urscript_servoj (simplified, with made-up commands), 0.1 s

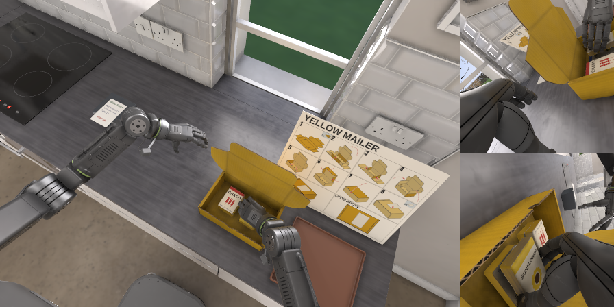R joints 30 53 -47 102 73 -43 -66, 526 -201 51, 50 -4 -87, 9 100 0, 51, tips 13 9 105, 18 72 105, 3 72 105, -11 63 102, -23 66 92. L joints 39 19 -27 82 61 -65 -34, 609 69 123, 14 -23 -96, -53 81 -27, 81, tips 13 10 103, 18 -88 105, 4 -89 105, -10 -90 102, -24 -88 85. Torso joints 851. Base. Camera 263 -199 844, 47 17 -87, 43 -90 5
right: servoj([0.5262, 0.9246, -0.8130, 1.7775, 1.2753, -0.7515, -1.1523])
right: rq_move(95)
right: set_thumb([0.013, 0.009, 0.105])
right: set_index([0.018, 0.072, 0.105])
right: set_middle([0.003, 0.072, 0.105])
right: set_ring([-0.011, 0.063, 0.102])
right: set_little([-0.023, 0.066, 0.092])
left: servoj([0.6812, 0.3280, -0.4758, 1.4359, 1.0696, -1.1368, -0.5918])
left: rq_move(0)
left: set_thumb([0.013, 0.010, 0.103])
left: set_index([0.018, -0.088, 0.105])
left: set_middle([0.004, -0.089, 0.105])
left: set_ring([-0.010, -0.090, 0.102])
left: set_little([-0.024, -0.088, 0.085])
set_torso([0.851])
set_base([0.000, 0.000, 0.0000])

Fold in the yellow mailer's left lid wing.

right: servoj([0.5051, 0.9136, -0.8216, 1.7538, 1.2652, -0.7204, -1.1782])
right: rq_move(143)
right: set_thumb([0.014, 0.032, 0.101])
right: set_index([0.017, 0.058, 0.104])
right: set_middle([0.004, 0.062, 0.104])
left: servoj([0.7247, 0.2541, -0.5298, 1.3578, 1.0378, -1.1273, -0.6028])
left: set_thumb([0.013, 0.011, 0.103])
left: set_index([0.018, -0.089, 0.104])
left: set_middle([0.004, -0.090, 0.105])
left: set_little([-0.024, -0.089, 0.086])
set_base([0.000, 0.000, -0.0003])
